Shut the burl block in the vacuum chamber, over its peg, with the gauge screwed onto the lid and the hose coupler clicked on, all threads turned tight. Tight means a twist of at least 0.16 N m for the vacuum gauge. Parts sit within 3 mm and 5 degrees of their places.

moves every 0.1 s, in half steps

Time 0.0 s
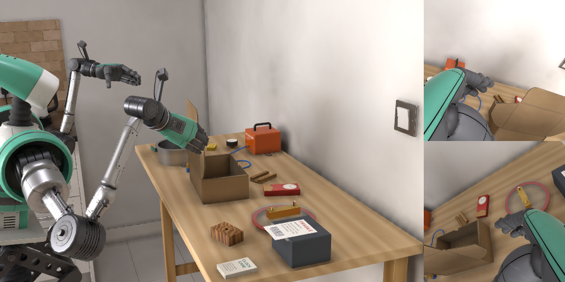C517 R474591576492546589593535491096t515488623i521606624m504606625r487607622l472604602e416629502 L411576705550543425414514451096t515512623i521394624m504394625r487393622l472396602e340639719

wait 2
Li501500500r500511501l500502501
Li502500500m501500500r500542494l502524507
Lm502500500r502564467l506554496
Li502500500r503552448l507562468
Lr502524454l504539454
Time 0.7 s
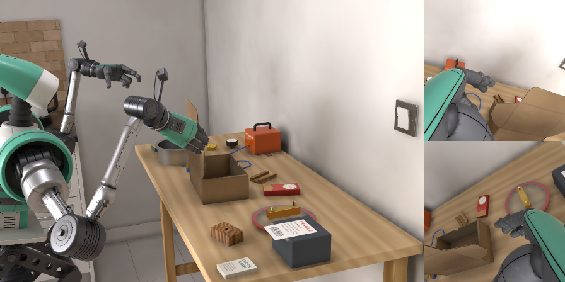C517 R474591577492546589593535491096t515488623i521606624m504606625r487607622l472604602e416629502 L411576705550543425414514451096t515512623i523395624m506394625r489456592l477449599e340639719

Lr501504475l502513462
Ll500499483
Lr500500498
R498496500 L498496500r500500498l501500498
R498486500e500488500 L498486500e489484502
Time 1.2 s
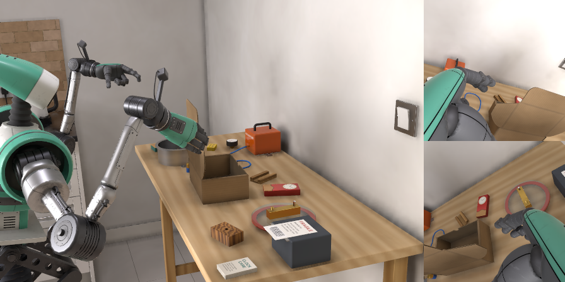C517 R474591577492546589593535491096t515488623i521606624m504606625r487607622l472604602e416629502 L411575705550543425414514451096t515512623i524395624m506394625r490460567l478461561e340639720

R498472498e496476499 L497472497e482470500
R497462497500500498500e492464498 L495462497500500498500e478458497
R497456497e493456496 L496456499e480452496
R498450500e493446494 L498450500e484444499
R500448500e493442492 L500448500e486442499
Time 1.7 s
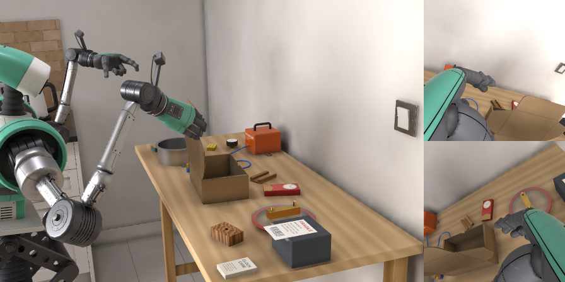C517 R474579576492545589594534491096t515488623i521606624m504606625r487607622l472604602e415618501 L410564704550543425414515451096t515512623i524395624m506394625r490460566l479461560e335627719

R500456500e493448494 L502456500e486450497
R500458500e493454496 L500460500e489454496
R500462500e493458496 L500464500e489458494
R500460500e493456496 L500462500e489456494
R500460500e493454496 L500460500e489454496
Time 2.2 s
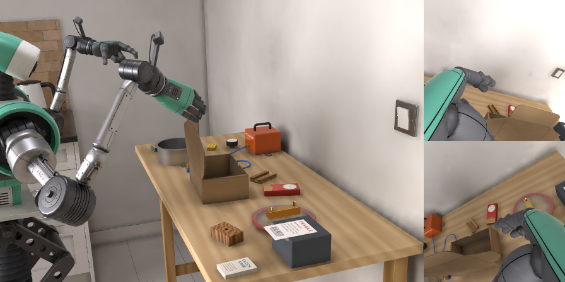C517 R474568576492545589594534491096t515488623i521606624m504606625r487607622l472604602e413604500 L410553704550543425414514451096t515512623i524395624m506394625r490460566l479461560e332614718

R500458500e493452494 L500458502e491452496
R502460500e493452494 L502458502e493454496
R502462500e493454496 L502460500e493456496
R502462500e495456497 L502462500e491458496
R500462500e495456497 L500462500e493458496
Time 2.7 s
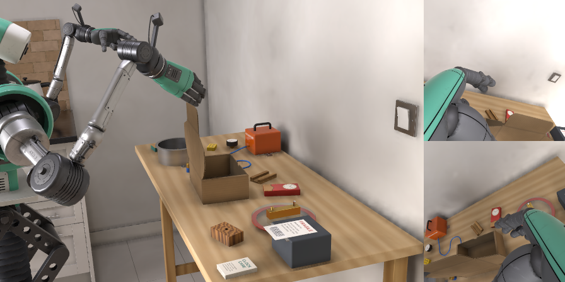C517 R474557576492545589594534491096t515488623i521606624m504606625r487607622l472604602e412591499 L411541704550543425414515451096t515512623i524395624m506394625r490460566l479461560e330601717

R500462502e495456497 L500462500e493458496
R500462502e495454497 L500462500e493456496
R500458500e497452497 L502460502e493454496
R502458500e497452497 L502460500e492454498
R502462500e496456499 L502462500e492456498
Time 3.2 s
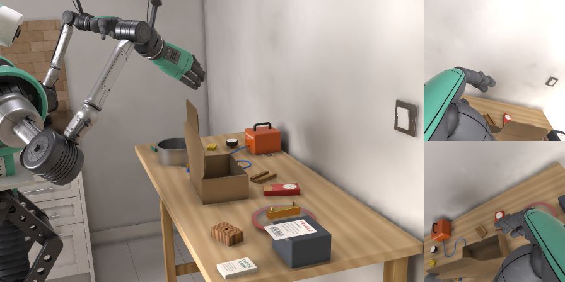C517 R474546576492545589594534491096t515488623i521606624m504606625r487607622l472604602e410579498 L411531704550543425414515451096t515512623i524395624m506394625r490460566l479461560e328589717

R500470500500500502500e496464501 L502468500500500502500e491462496
R500478500e496474501 L500478500e489468496
R502488500 L500488500e490482498
hold
hold
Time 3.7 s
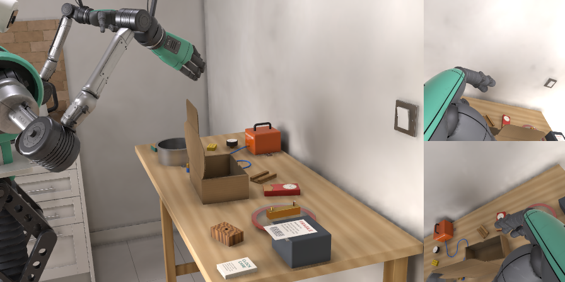C517 R474541576492546589593535491096t515488623i521606624m504606625r487607622l472604602e409573498 L411526704550543425414514451096t515512623i524395624m506394625r490460566l479461560e326582716

hold
hold
R498496500 L500498500
B501498500
B503491500
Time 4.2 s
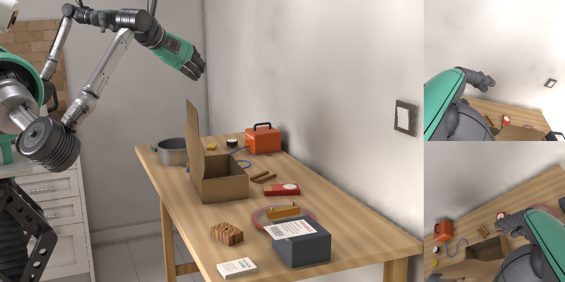C517 R474541576492546589593535491096t515488623i521606624m504606625r487607622l472604602e410573497 L411526704550543425414514451096t515512623i524395624m506394625r490460566l479461560e326582716

B507480499
B512469499
B516459499
B519451498
B521445498
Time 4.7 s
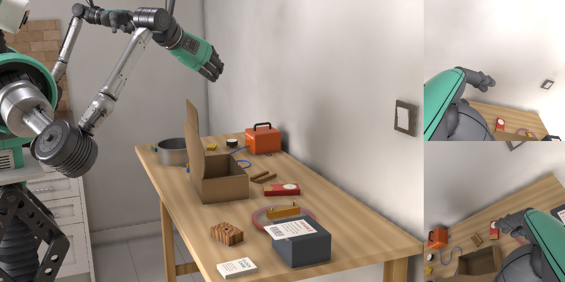C517 R489541564492546589593535490096t515488623i521606624m504606625r487607622l472604602e424573485 L426526692549543424414514451096t515512623i524395624m506394625r490460566l479461560e341582703

B522441498
B522439498
B522440498
B522443498
B520447498
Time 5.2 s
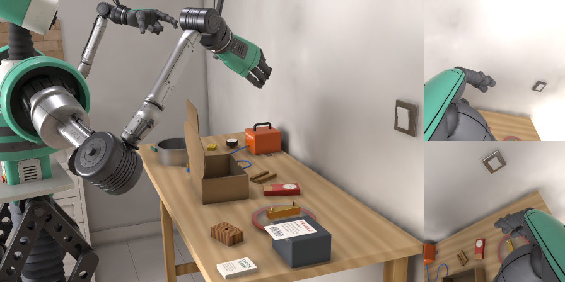C517 R515541539493545589593535490096t515488623i521606624m504606625r487607622l472604602e449573462 L454526668549543424413514452096t515512623i524395624m506394625r490460566l479461560e368582681

B517454499
B514462499
B511472499
L488498508 B507483499
hold
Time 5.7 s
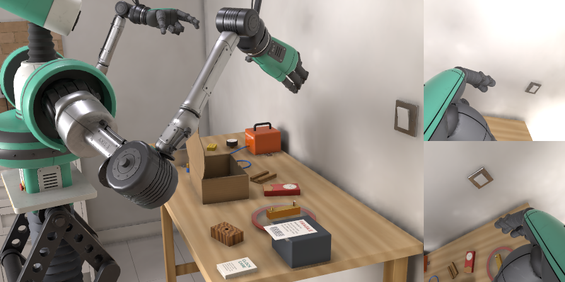C517 R531541525493545589593535489096t515488623i521606624m504606625r487607622l472604602e464573449 L470526654548544424413514452096t515512623i524395624m506394625r490460566l479461560e384582668

hold
hold
hold
hold
hold
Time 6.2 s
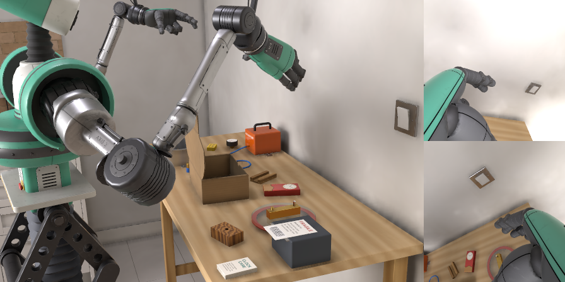C517 R529541527493546589593535489096t515488623i521606624m504606625r487607622l472604602e464573449 L468526656549543424413514452096t515512623i524395624m506394625r490460566l479461560e384582668

hold
hold
hold
L501514486502500500500t500497501i500506501m500503500
L509532467503498503500t500491501i500512501m500509500
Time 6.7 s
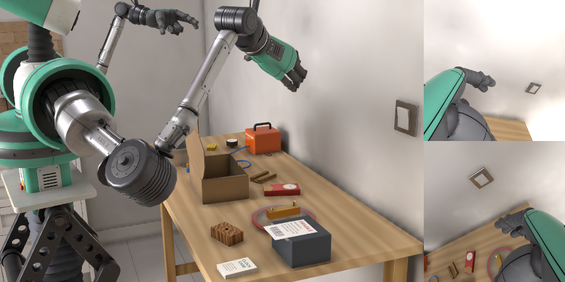C517 R530541527493546589593535489096t515488623i521606624m504606625r487607622l472604602e464573448 L469527654548544424413514452096t515512623i524396625m506394625r490460566l479461560e384583668

L518550447507498506500t500488501i500514501m500512500
L523562433510496508500t500489500i500512500m500512500
L524568427514496509500t500490500i500504500m500511500
L522572427514496511500t500494500i500503500m500505500
L522572427516496512500t500497500i500501500m501500500
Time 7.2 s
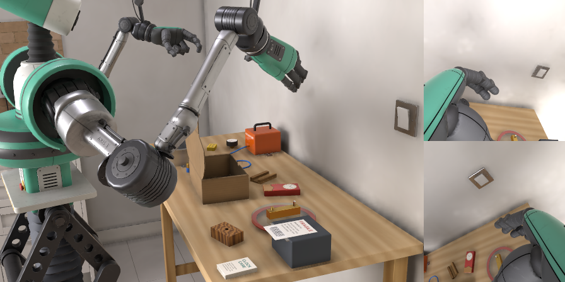C517 R530541526493546589593535489096t515488623i521606624m504606625r487607622l472604602e464573448 L475544637547555431414512451070t515496624i524411626m506411625r490460566l479461560e381590665

L522572427518494512500t500489500i500506500m500504500r500499499l500500499
L524572425517494514500t500499500i500501500m500502500r500499500
L524572425519494514500t500491500i500504500m500506500r500500499
L524572427519494514500t500504500i500498500m500499500r500500501
L522574429519494516500m500499500l500500501
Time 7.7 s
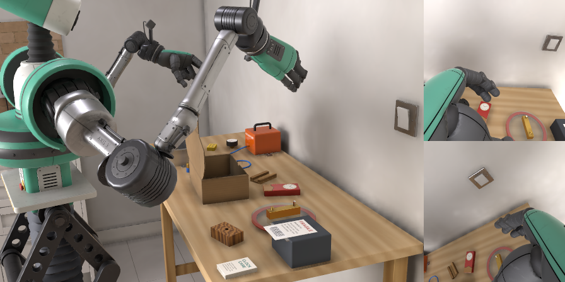C517 R530541526493546589593535489096t515488623i521606624m504606625r487607622l472604602e464573448 L481563620543570443415510448059t515489624i524415626m506414625r490460566l479461559e386592663

L522574429521494517500
L524574427523494517500
L524574427523494517500
L523574429521494517500
L523576429521494517500
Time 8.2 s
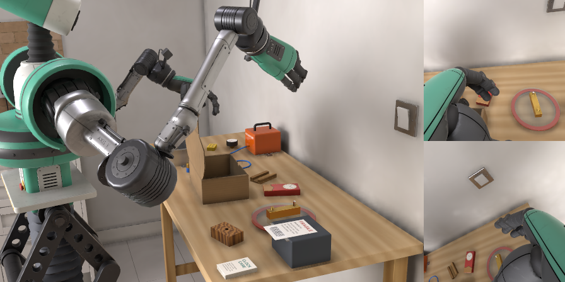C517 R530541526493546589593535489096t515488623i521606624m504606625r487607622l472604602e464572448 L487584601533585460417507445066t515493624i524413626m506413625r490460567l479461560e402593654

L523578431520494519500
L523578431520494519500
L523578431521496517500
L523578433521496517500e552500442
L522580435519496516500e546500438
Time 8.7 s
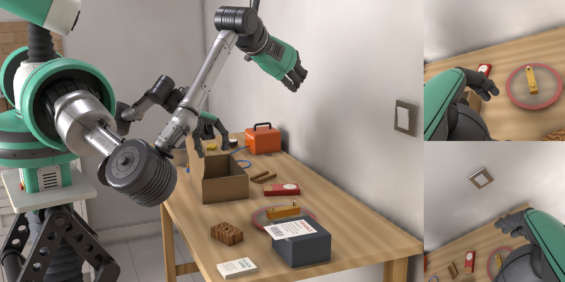C517 R530541526493546589593535489096t515488623i521606624m504606625r487607622l472604602e464572448 L493608581518597481419503441066t515493624i524413626m506413625r490460567l479461560e417595639

L522582437517496514500e539504433
L521584439515496514500e534506430
L519584443514496513500e529504433
L517584448512498511500e531488443
L515574460510498508500e531474460
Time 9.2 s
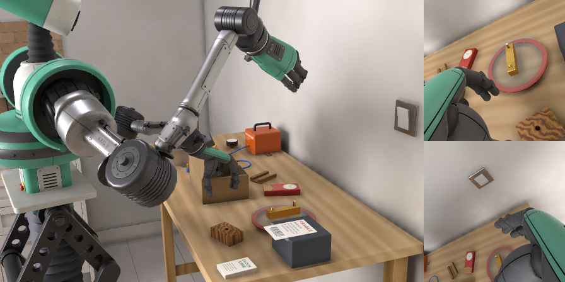C517 R530541526493546589593535489096t515488623i521606624m504606625r487607622l472604602e464573448 L498632565504600495421501439066t515493624i524413626m506413625r490460567l479461560e427595621

L512562474507498506500e527470471
L507552485505500505500e517478479
L504540493503500503500e508492483
L501522496
hold
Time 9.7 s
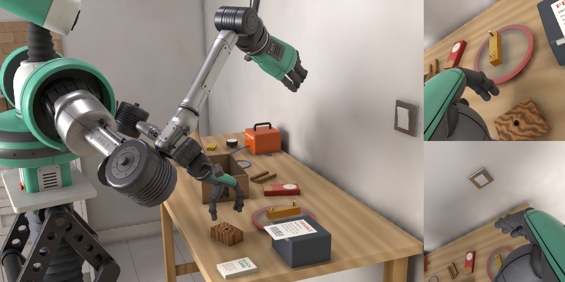C517 R530541526493546589593535489096t515488623i521606624m504606625r487607622l472604602e464573449 L500644561500600501421501438066t515493624i524413626m506413625r490460567l479461560e431590615

hold
hold
L500518500500500502500t500499500i500501500m500502500
L500538498t500493500i500503500m500503500r500500499l500500499
L498550498498500502500t500499500i500501500m500502500
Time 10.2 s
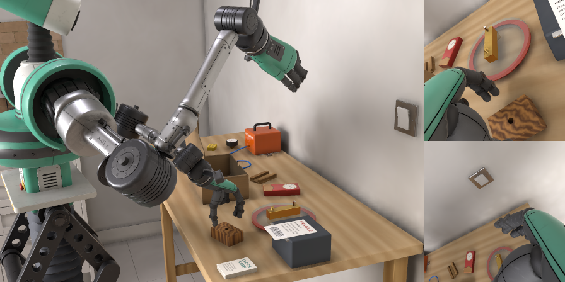C517 R530541526493546589593535489096t515488623i521606624m504606625r487607622l472604602e464573449 L500648560499600500421500438063t515492624i524414626m506414625r490460567l479461560e430592614

L500552500t500491500i500504500m500504500
L500548500t500502500i500499500m500499500
L500538500i500499500m500499500
L500520502t500505500
hold
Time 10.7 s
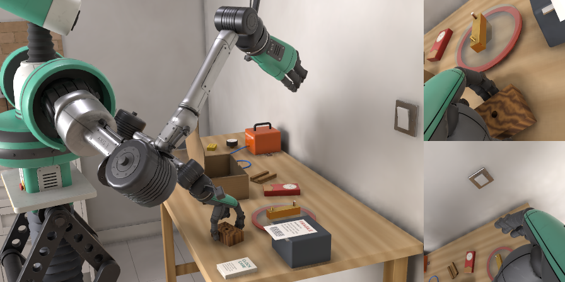C517 R530541526493546589593535489096t515488623i521606624m504606625r487607622l472604602e464573449 L500659560499600499421499438062t515491625i524415626m506415625r490460566l478461559e428596611

L498500500t500501500
hold
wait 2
L502498500t500498500m500501500
L502496500t500489500i500504500m500505500r500500498l501500499
L502496500498500502500t500495500r500500501l501500500
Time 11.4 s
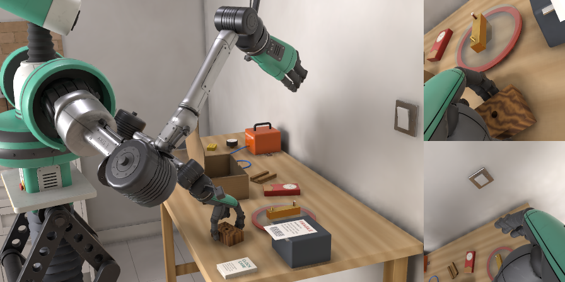C517 R530541526493546589593535489096t515488623i521606624m504606625r487607622l472604602e464573449 L500659560499600499421499438059t515489625i524415626m506416625r490460565l479461559e428596611

Lt500492500i500509500m500509500r500500501
L500500500t500503500i500512500m500512500l500500501
Li500512500m500501500
Lt501488498i499502499m500503498r500500499l500500499
Lt502471495i499503499m500505498r500500497l500500497
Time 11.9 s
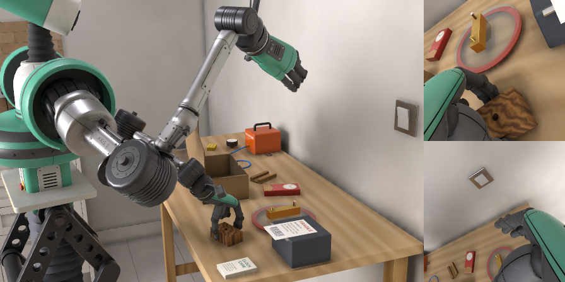C517 R530541526493546589593535489096t515488623i521606624m504606625r487607622l472604602e464573449 L500659560498600498421498438050t515489625i524426626m506423625r490460566l479461559e428596612

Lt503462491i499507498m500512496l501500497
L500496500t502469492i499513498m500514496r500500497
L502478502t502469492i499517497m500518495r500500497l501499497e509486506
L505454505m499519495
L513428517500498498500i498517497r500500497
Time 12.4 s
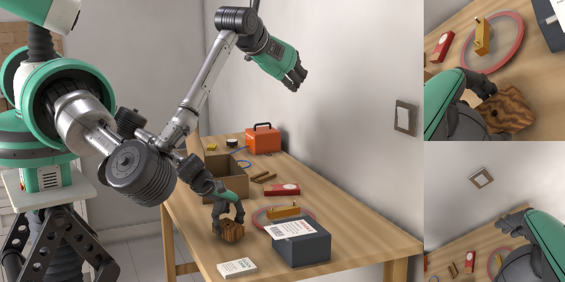C517 R530541526493546589593535489096t515488623i521606624m504606625r487607622l472604602e464572449 L501654560499600498421498438046t515483624i524422626m507422625r490460561l479460555e429593613

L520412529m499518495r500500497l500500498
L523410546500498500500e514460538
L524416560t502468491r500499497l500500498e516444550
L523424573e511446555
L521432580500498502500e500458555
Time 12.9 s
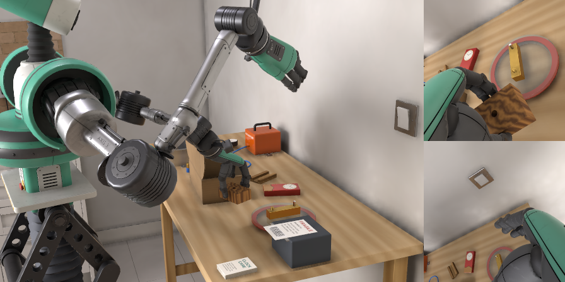C517 R530541526493546589593535489096t515488623i521606624m504606625r487607622l472604602e464573449 L507632574500600498422499437046t515483624i523422625m506422625r490459557l479460552e432582625

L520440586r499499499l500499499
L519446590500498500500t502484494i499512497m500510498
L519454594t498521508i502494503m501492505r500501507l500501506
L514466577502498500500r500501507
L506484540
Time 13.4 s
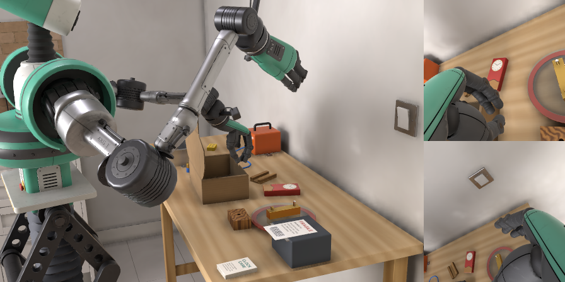C517 R530541526493546589593535489096t515488623i521606624m504606625r487607622l472604602e464573448 L512618597499600498423498436018t516467623i523434625m506434624r490460562l479461556e429575638

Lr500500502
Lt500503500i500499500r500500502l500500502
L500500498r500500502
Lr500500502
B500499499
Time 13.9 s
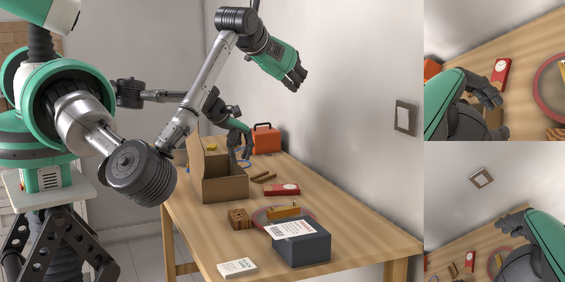C517 R530541526493546589593535489096t515488623i521606624m504606625r487607622l472604602e464573448 L512618598499600499423498436030t515475624i524431626m507431625r490460565l478461559e428575639

B499494493
B497485482
B495475470
L501498488 B493467461
B492462455
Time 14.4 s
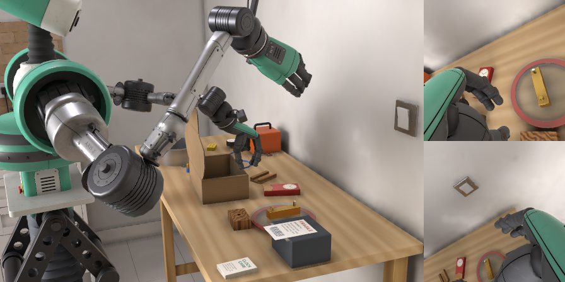C517 R530541507501546589592535481096t515488623i521606624m504606625r487607622l472604602e458572433 L518618580499600498418498442030t515475624i524431626m507431625r490460566l478461559e438575626

B492461453
B492462454
B493466459
B494473467
B496482477
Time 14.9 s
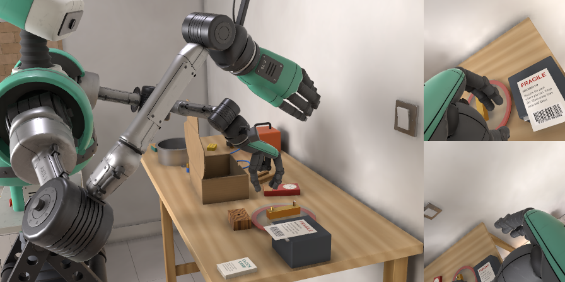C517 R526541464515545588588535467096t515488623i521606624m504606625r487607622l472604602e443573405 L526618539499600500410499456030t515475624i524431626m507431625r490460566l478461559e454575599

B498491489
hold
hold
hold
hold
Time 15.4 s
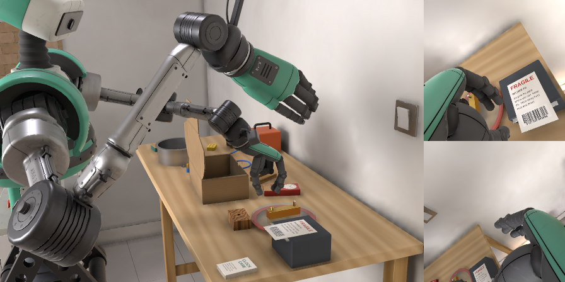C517 R525541461516546587587535466096t515488623i521606624m504606625r487607622l472604602e441573402 L526618536499600499409498458030t515475624i524431626m507431625r490460566l478461559e456575596

L499498494
hold
hold
hold
hold
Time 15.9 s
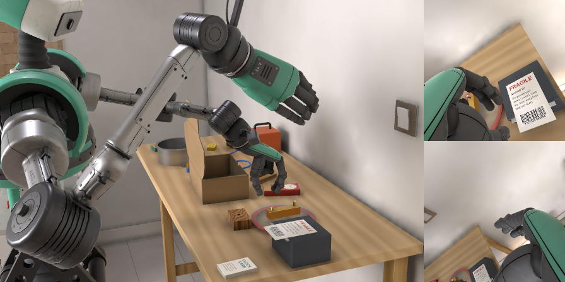C517 R525541460516545588587535466096t515488623i521606624m504606625r487607622l472604602e441573402 L526618534499600499409498458030t515475624i524431626m507431625r490460566l478461559e456575595

hold
R500508498e500508500 L498508498e494538490
R500524498e502526500 L499524496e486588479
R500540500e504542501 L499542496e480618469
R502544500e506548501 L500544498e479618465
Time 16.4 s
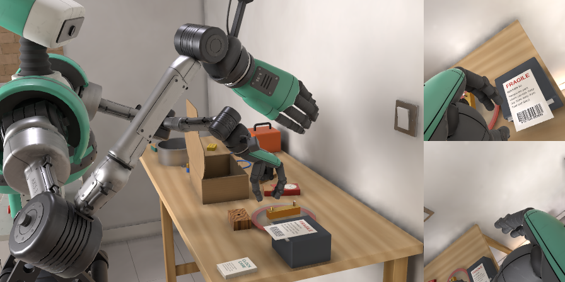C517 R525546460516546587587535466096t515488623i521606624m504606625r487607622l472604602e441578402 L526623534498600499409498458030t515475624i524431626m507431625r490460566l478461559e453590591

R500534500e506540501 L500534500e480602461
R498518502e504524501 L498518500e478578458
R496502501 Le482544468
hold
L498498500
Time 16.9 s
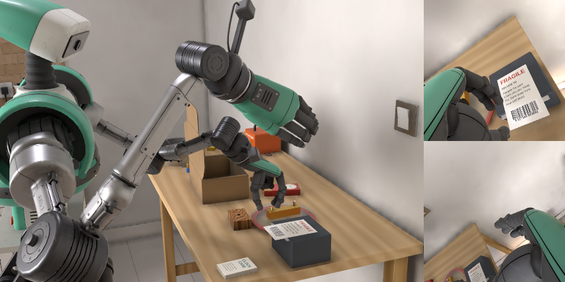C517 R525551460516546587587535466096t515488623i521606624m504606625r487607622l472604602e442584403 L526628535499600499409498458030t515475624i524431626m507431625r490460566l478461559e449607583

hold
hold
Le506490511
Le518466532
L500500502e525446544
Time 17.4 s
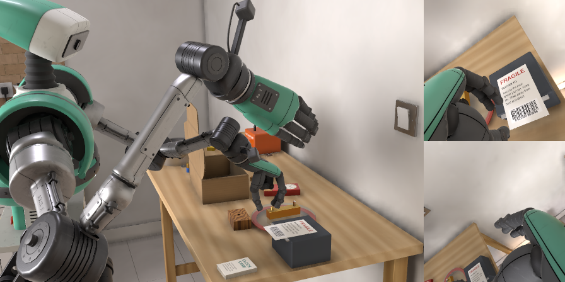C517 R525551460516546588587535466096t515488623i521606624m504606625r487607622l472604602e442584403 L526628534499600499409499458030t515475624i524431626m507431625r490460566l478461559e451604586

L501500504e525436544
Le524432540
L502500502e523428534
L502500502e521424527
Le516420520
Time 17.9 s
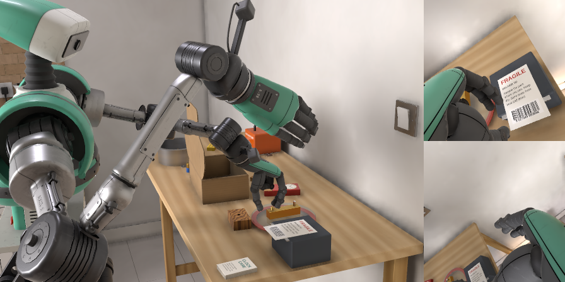C517 R525551460516546587587535466096t515488623i521606624m504606625r487607622l472604602e442584403 L526628535499600499409499458030t515475624i524431626m507431625r490460566l478461559e457585596

L499498504e514418513
Le511418506
L500500502e508418500
L502498502e506416491
Le501416486
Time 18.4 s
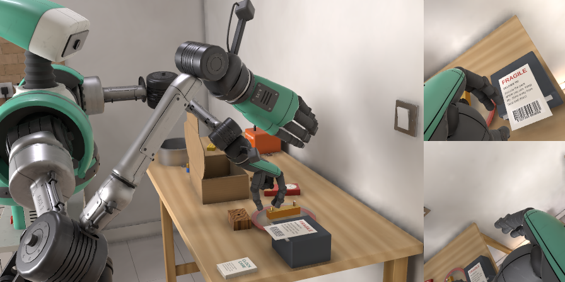C517 R525551460516546587587535466096t515488623i521606624m504606625r487607622l472604602e442584403 L526628535499600499409499458030t515475624i524431626m507431625r490460566l478461559e460563597

L497500516498494500500t500506500i500494500m500494500e497440495
L488506534495484497500t500512500i500488500m500488500e492476519
L479516557489470494500t500516500i500484500m500484500
L473524578482454488500t500518500i500483500m500482500
L469526587483440486500t500519500i500482500m500482500
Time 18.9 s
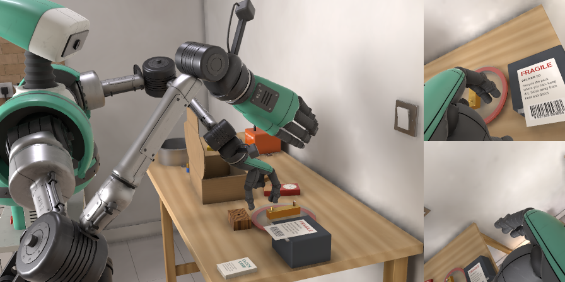C517 R525551460516546588587535466096t515488623i521606624m504606625r487607622l472604602e442584403 L522631546505600492421499439061t515491625i524415626m507415626r490460566l478461559e457557604

L467528587486430487500t500517500i500484500m500484500e483518539
L468530583493426492500e491520521
L470532582500424498500e496526511
L472536580504426509500e502528498
L474540580504428517500e506520489
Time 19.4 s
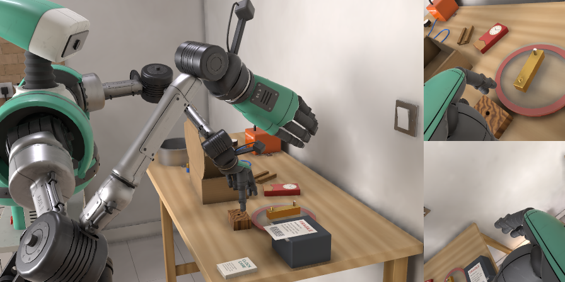C517 R525551460516546588587535466096t515488623i521606624m504606625r487607622l472604602e442584403 L514640569515599495477498403094t515507624i524399626m507399626r490460566l478461559e454563611

L478542573504438521500e507520487
L483536560502452521500
L485536540499468516500
L491534525498478510500
L495522513501488504500
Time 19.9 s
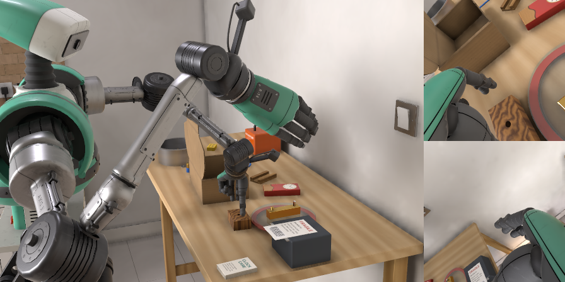C517 R525551460516546587587535466096t515488623i521606624m504606625r487607622l472604602e442584403 L509650583500600498518498402094t515508624i524399626m507399626r490460566l478461559e455569609

L499508506
L500500500500500500500
L500500500
L500500500t500499500i500498500
L499510494i499500500
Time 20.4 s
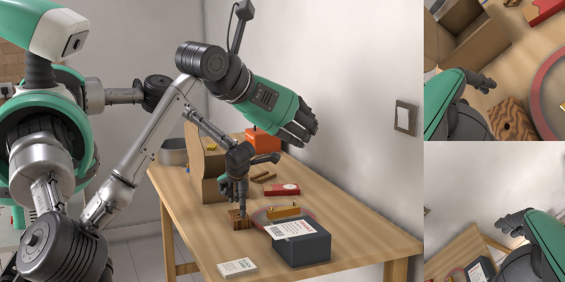C517 R525551460516546587587535466096t515488623i521606624m504606625r487607622l472604602e442584403 L509652584499600499519499402094t515507624i524398626m507399626r490460566l478461559e455570609

L499524484498502500500t500490502i499502501m500504500r500500499l501500499
L501534484t500499500i500501500m500502500r500500501l501500500
L500536492t500494501m500502500r500500499
L498526498t500483501i500506501m500508500r500500498l500499498
Lt500503499i500500499m500499499r499500500l500500501
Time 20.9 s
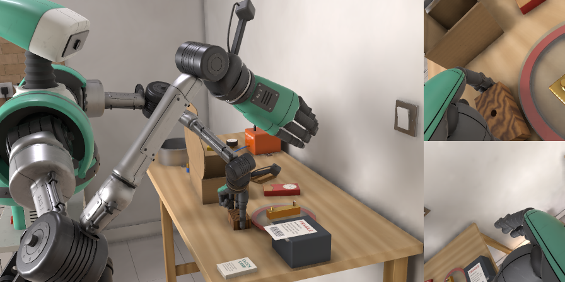C517 R525551460516546587587535466096t515488623i521606624m504606625r487607622l472604602e442584403 L509660581499600498519498402079t515496626i524402626m507404626r490460565l479461558e456575606

L500500502t500508498r500500501l500500501
Lt500512498
Lt500504499i500501500m499500500
L500498502t500499500
L499498506t500498500m500502500
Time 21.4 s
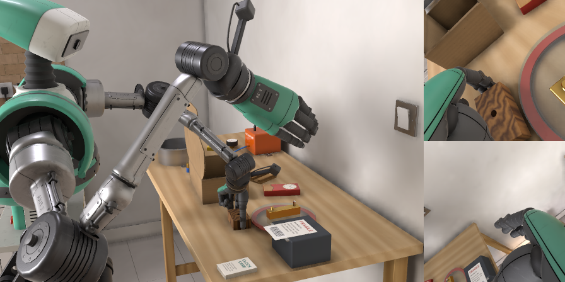C517 R525551460516546587587535466096t515488623i521606624m504606625r487607622l472604602e442584403 L509659581499600498519498402089t515505624i524402625m506402625r490460566l479461560e455575606

Lt500493500i500507500m500507500
Lt500489500i500512500m500512500
Lt500488500i500511500m500513500
Lt500498500i500499500m500501500
Lt500484501i500503501m500504500r500500498l500500498
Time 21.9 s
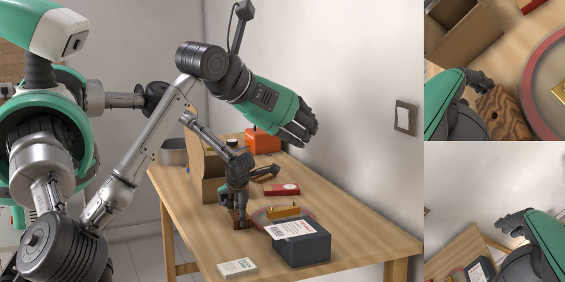C517 R525551460516546587587535466096t515488623i521606624m504606625r487607622l472604602e442584403 L509659582499600498519498402077t515501624i524408625m506409625r490460566l479461560e455575607

Lt501471500i499510501m500509499r500500497
Lt501466498i499516500m500515498l501500497
Lm500516498r500500497l501499497
L502484502500502500500t502467497i499518500m500518498r500500497
L502462502l501500498
